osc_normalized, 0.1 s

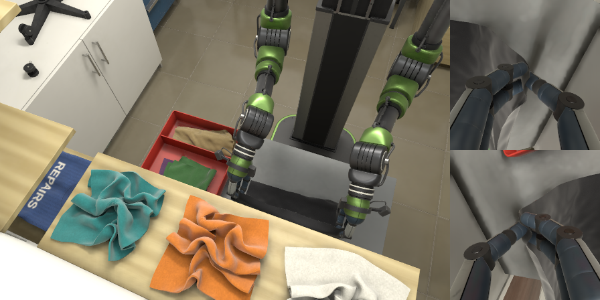R 637 -157 227, 34 0 -94, -93 16 -34, 0, tips 0 -6 146, 12 4 148, -12 4 148. L 637 163 217, 34 0 -94, 93 16 34, 0, tips 0 4 146, 12 -5 148, -12 -5 148. Base. Camera 970 21 1183, -42 -24 -88, -38 92 -8

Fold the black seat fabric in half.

[-0.003, -0.001, 0.039, 0.000, 0.000, 0.000, 1.00, 0.000, 0.000, 0.000, 0.000, 0.000, 0.000, 0.000, 0.000, 0.000, -0.003, -0.001, 0.037, 0.000, 0.000, 0.000, 1.00, 0.000, 0.000, 0.000, 0.000, 0.000, 0.000, 0.000, 0.000, 0.000, 0.000, 0.000, 0.000]
